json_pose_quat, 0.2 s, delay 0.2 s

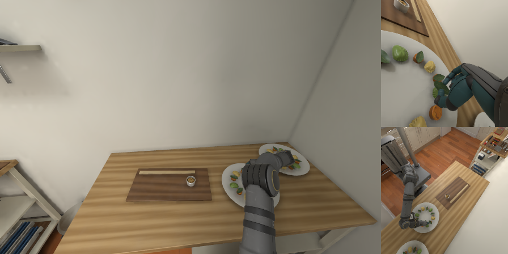R 533 -252 54, 2 2 -100, 85 52 3, 7, tips 14 24 90, 15 51 92, 6 36 58. Base. Camera 29 150 688, 85 -8 -52, -9 -100 0
{"arm": {"position": [0.533, -0.252, 0.054], "rotation": [0.003, 0.488, 0.873, 0.013], "gripper": 0.007, "thumb": [0.014, 0.024, 0.090], "index": [0.015, 0.051, 0.092], "middle": [0.006, 0.036, 0.058]}, "base": [0.000, 0.000, 0.000]}

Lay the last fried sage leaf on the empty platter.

{"arm": {"position": [0.526, -0.292, 0.027], "rotation": [0.003, 0.505, 0.863, 0.013], "gripper": 0.006, "thumb": [0.015, 0.024, 0.090], "index": [0.015, 0.050, 0.092], "middle": [0.006, 0.036, 0.059]}}
